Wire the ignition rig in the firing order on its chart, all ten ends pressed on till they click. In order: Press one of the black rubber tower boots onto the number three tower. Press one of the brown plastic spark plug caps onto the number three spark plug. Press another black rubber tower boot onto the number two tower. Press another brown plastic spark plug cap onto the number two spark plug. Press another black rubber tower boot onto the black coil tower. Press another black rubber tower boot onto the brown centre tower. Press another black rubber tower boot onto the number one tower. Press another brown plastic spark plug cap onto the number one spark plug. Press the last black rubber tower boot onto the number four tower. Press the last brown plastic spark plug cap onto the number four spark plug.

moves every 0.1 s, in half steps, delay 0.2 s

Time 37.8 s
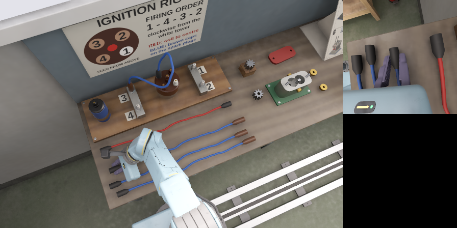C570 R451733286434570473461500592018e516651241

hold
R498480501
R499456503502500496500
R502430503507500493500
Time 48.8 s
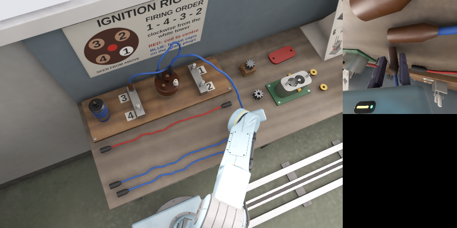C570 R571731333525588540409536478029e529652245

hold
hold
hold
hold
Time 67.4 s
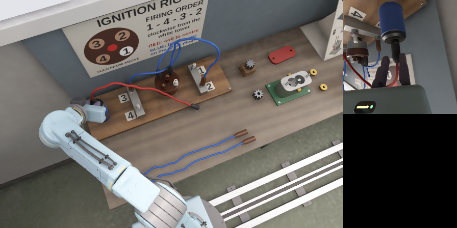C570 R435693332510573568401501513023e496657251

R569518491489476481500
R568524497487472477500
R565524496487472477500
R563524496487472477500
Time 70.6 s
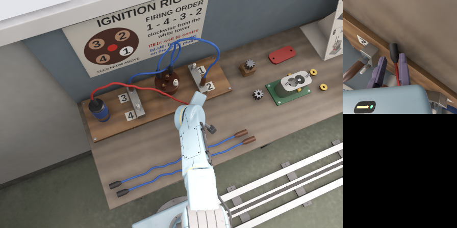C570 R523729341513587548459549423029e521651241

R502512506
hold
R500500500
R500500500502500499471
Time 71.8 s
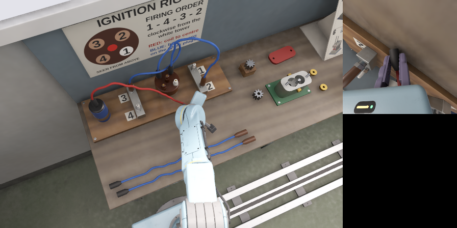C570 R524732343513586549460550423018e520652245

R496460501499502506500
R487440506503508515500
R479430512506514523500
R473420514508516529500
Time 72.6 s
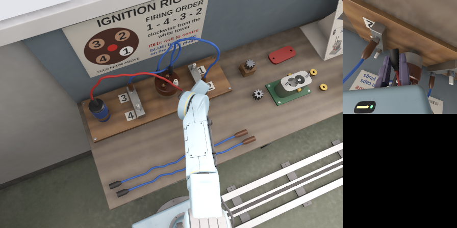C570 R517709346498585553437540433018e521651239

R463442520507518532500
R463458520507518532500
R463468520508518533500
R463470523508518533500
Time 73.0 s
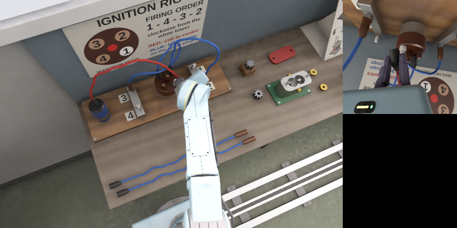C570 R509695351486580558421526444018e521651240

R463470523507518532500
R459472528508516529500
R461480532507514524500
R473500528503510515500
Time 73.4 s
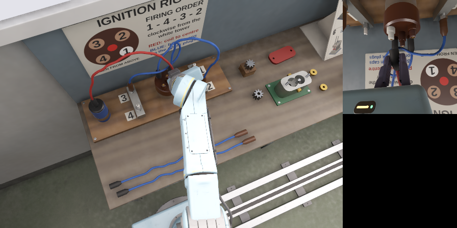C570 R501688355476573564410508457018e521651241

R487516516502504506500
R494516509
hold
R502498499500500500500
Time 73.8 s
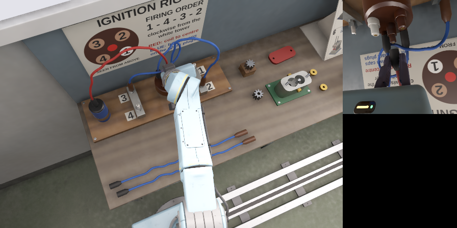C570 R496689360473568568407500462018e519652245

hold
R500500500
R500504500501500502500
R499506498
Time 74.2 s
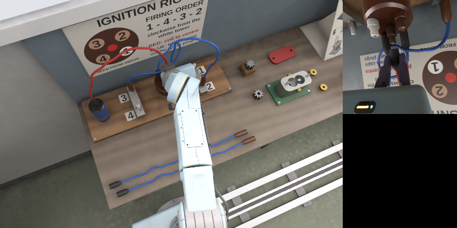C570 R496689360473568568407500463018e519652245

R499508498501500502500
R500510500501500502500
R500512500
R500512500
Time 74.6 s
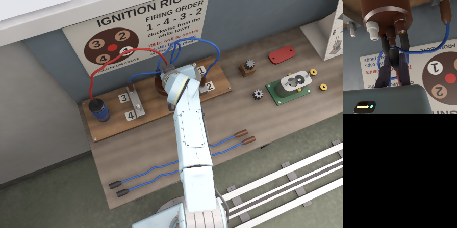C570 R495690360472568568407499462018e519652245

R500514500
R500516500
R500518500
R500520500500500500500
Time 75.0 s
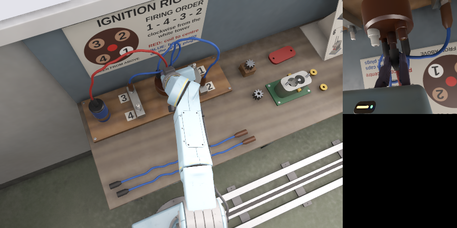C570 R495693360472567568407499462018e519652245

R500522500
R499528503
R499528503
R499532503
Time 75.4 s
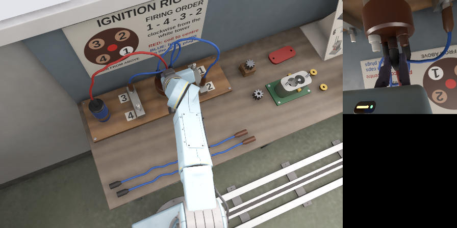C570 R495695360472566570407500462018e519652244

hold
R499530503
R499520503
R501508502
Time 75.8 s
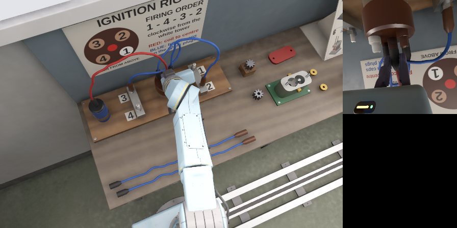C570 R495695360472565570407500462018e519651244

R500502500
R500496500
R500494500
hold
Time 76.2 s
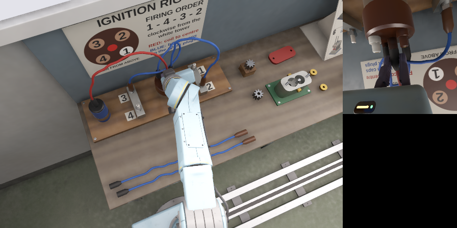C570 R495695360472567569407499462018e519652245

hold
R500496500502500499510
R500498500502500499505
hold
hold
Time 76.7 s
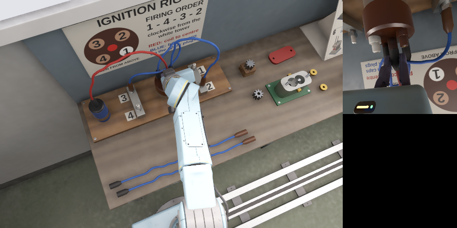C570 R495695360472567568407499463019e519652245

hold
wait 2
R506488484
R508476466498500501500
R501476438493506505500
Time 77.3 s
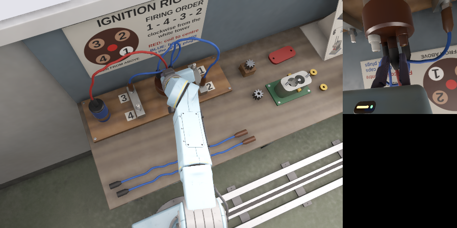C570 R495695360472567569407500463023e519652245

R493492422485510506500
R484508416477516509500
R477524421472520512500
R472530424470522513500
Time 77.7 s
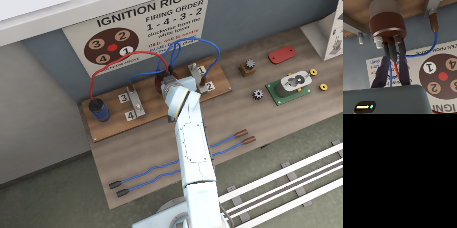C570 R496691349473570566406495466023e522650234

R471532425470522513500
R470532424469520511500
R467534421469520511500
R466534419469522511500
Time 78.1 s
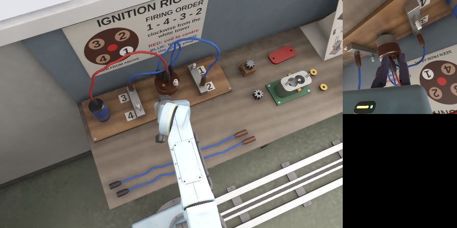C570 R491697332475580554403481484023e524650225

R466534419469522514505
R467532421469520514500
R469530422469520511500
R470528428469522511500
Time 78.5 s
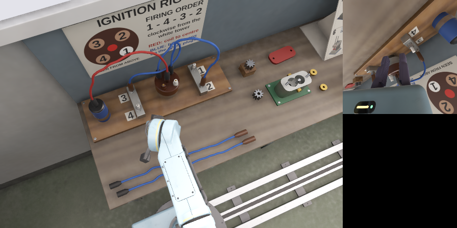C570 R484704314475589539404471505025e525650218

R473528432469522514500
R474526438469520514500
R476522444470520513500
R479520451470520513500
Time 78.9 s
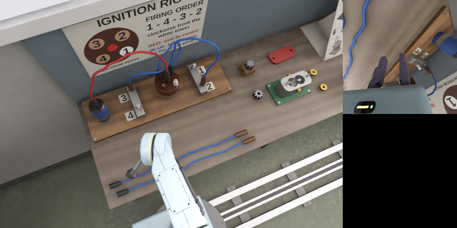C570 R478710298472593523410466528028e526651213

R483518458470520513500
R485516464469520511500
R487514470470522513500
R491512477470522513500
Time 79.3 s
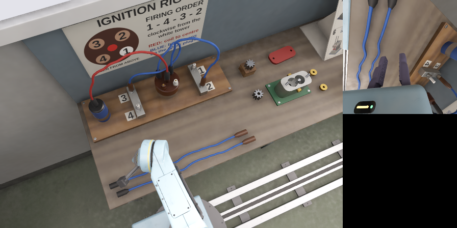C570 R473715287465593507420466549028e526651212

R494510480470522513500
R493508486470520513500
R494508487470520513500
R495508489470520513500
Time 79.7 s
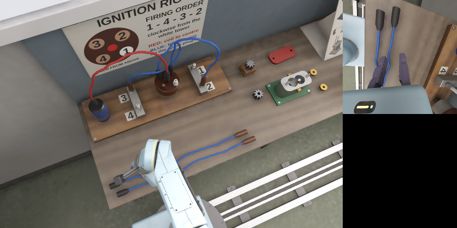C570 R471718281456590493433473569028e526651213

R495506489470520513500
R494506487469522511500
R493508483470522513500
R490512475475520513500
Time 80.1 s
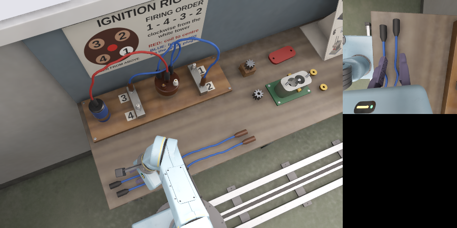C570 R470719279446582481447484583028e525650217

R487514470478516510500
R486514469485510506500
R489514474
R493508483498500501500
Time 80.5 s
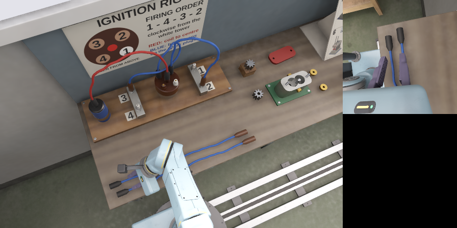C570 R467721274436572474461498592028e525650217

hold
hold
hold
R494512495
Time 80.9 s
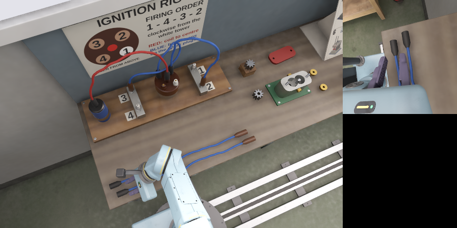C570 R466723270434570473462500593028e525651216

R486522490
R482530488
R479532487
R480530489
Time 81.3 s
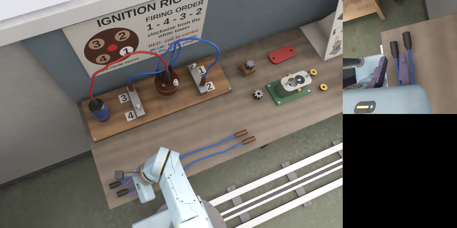C570 R464726269434570473462500592028e525651216

R484522491
R489516495
R492510498500498500500
hold
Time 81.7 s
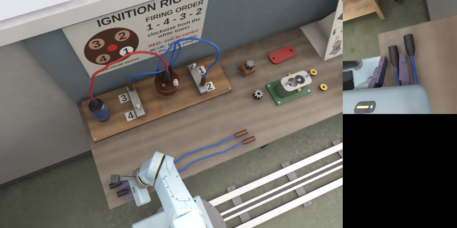C570 R460732266434570473462500592028e523650220

R497502499500500500472
hold
hold
hold
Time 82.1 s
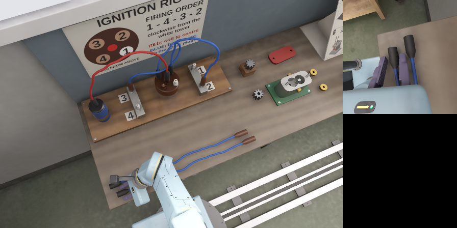C570 R460733266435570472462501592025e523650221

hold
hold
hold
hold
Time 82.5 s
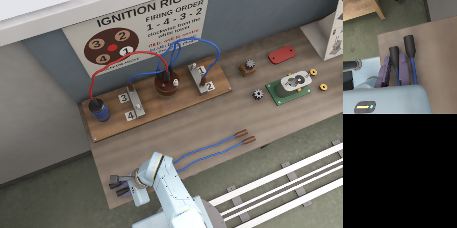C570 R460733266435570472462500592018e523650221

R499482498502500499500
R499458498
R500430500507500495500
R502412503510500490500e509506443
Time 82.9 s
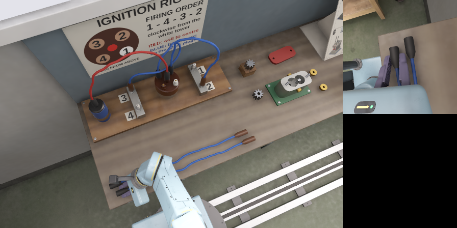C570 R459730266435571473462500592018e523650220

R505406507519498485500e506508442
R507414514524498479500
R512428521527498476500
R515444529529496475500
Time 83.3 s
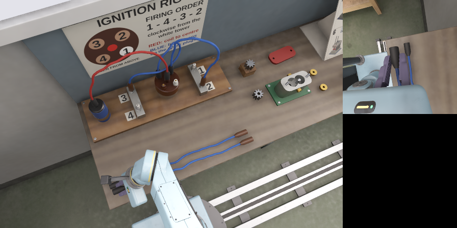C570 R460712267442579480460494592018e526652208

R517460532529494475500
R518470534529494475500
R518476534527494476500
R518478536526492475500
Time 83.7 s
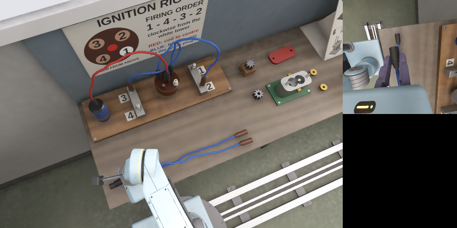C570 R463701273458590497455482588018e526652204

R519478538526490475500
R521476541526490475500
R526472545526490475500
R527468554525488473500
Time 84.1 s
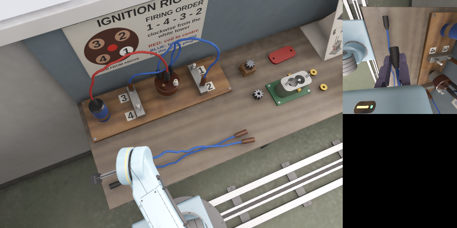C570 R467696281474596514446474580018e524652206

R535458568524488474500
R540452579520490476500
R544450589519490478500
R543456592517490479500
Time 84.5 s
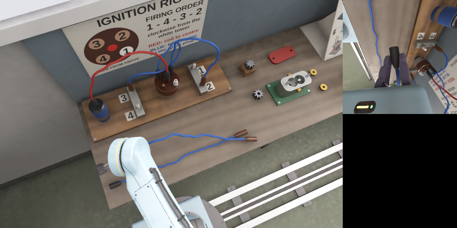C570 R474687295490595529434472569018e523651210

R546470595517488479500
R549484600519486478500
R547500596519486475500
R546512595520486472500
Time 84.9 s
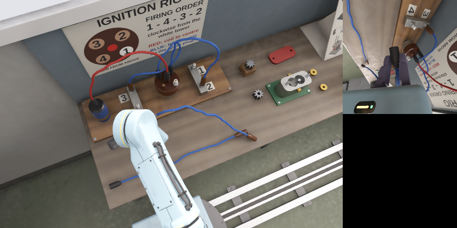C570 R484679315502591541424475560018e520650222

R543520592518484470500
R544522589518482470500
R543522587518482470500
R540520584515484473500
